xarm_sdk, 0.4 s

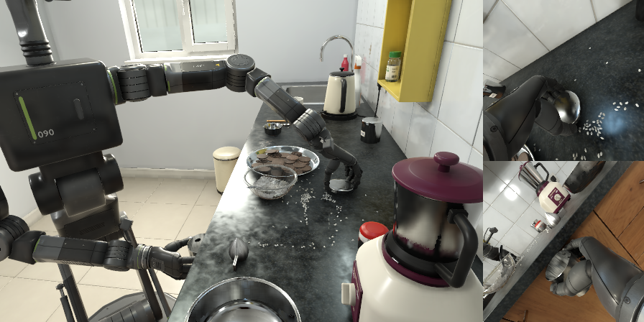R 363 221 854, 3 100 -9, 100 -3 0, 68, tips 15 6 124, 21 88 125, 4 89 125, -12 89 121, -28 89 109. L 463 654 928, 1 -2 -100, -46 -89 1, 72, tips 14 -2 124, 22 -89 125, 4 -89 125, -13 -82 121, -28 -84 109. Camera 980 -40 1410, -76 50 -42, 57 82 -6
right.set_servo_cartesian([363.3, 220.6, 854.3, 178.5, -84.9, 89.6])
right.set_gripper_position(602)
right.move_thumb(15.3, 5.7, 124.4)
right.move_index(21.0, 88.2, 125.0)
right.move_middle(3.8, 89.1, 125.2)
right.move_ring(-12.0, 89.5, 121.4)
right.move_little(-27.9, 89.4, 109.2)
left.set_servo_cartesian([463.0, 654.0, 927.7, 179.3, -1.2, -27.5])
left.set_gripper_position(634)
left.move_thumb(14.4, -2.2, 124.4)
left.move_index(21.6, -88.6, 125.4)
left.move_middle(4.2, -89.1, 125.4)
left.move_ring(-12.7, -82.0, 121.5)
left.move_little(-27.9, -83.6, 108.9)

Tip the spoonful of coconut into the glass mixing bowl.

right.set_servo_cartesian([363.5, 220.3, 854.2, 178.7, -84.9, 89.3])
right.set_gripper_position(469)
right.move_thumb(16.1, 28.6, 122.6)
right.move_index(21.0, 77.3, 124.9)
right.move_middle(4.4, 83.0, 124.3)
right.move_ring(-12.1, 85.4, 121.5)
right.move_little(-27.9, 89.6, 109.5)
left.set_servo_cartesian([465.8, 603.0, 927.3, 179.4, -0.8, -21.9])
left.set_gripper_position(505)
left.move_thumb(16.1, -33.5, 122.2)
left.move_index(20.7, -70.7, 124.3)
left.move_middle(3.8, -80.3, 124.7)
left.move_ring(-12.6, -78.5, 120.8)
